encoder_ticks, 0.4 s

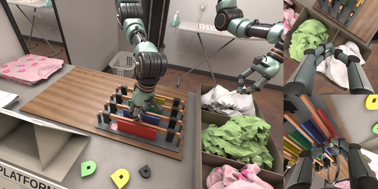R joints 36 -2 50 -5 -93 61, 573 -239 963, -12 -7 -99, 50 -86 0, 4, tips 0 -11 145, 12 8 145, -12 11 146. L joints 32 5 68 30 -100 3, 587 181 1047, 1 -42 -91, -100 0 -1, 0, tips 0 6 144, 12 -3 146, -12 -3 146. Torso joints 937. Base. Camera 952 -345 1397, -74 21 -64, 23 97 6
2462,2030,2617,1988,991,2739,4,0,-11,145,12,8,145,-12,11,146,2417,2106,2821,2384,912,2077,0,0,6,144,12,-3,146,-12,-3,146,937,0,0,2048

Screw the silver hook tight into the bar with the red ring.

2473,2068,2596,2100,996,3333,0,0,1,139,12,4,144,-12,-4,140,2417,2106,2821,2385,912,2077,0,0,5,144,12,-2,146,-12,-2,146,937,0,0,2048
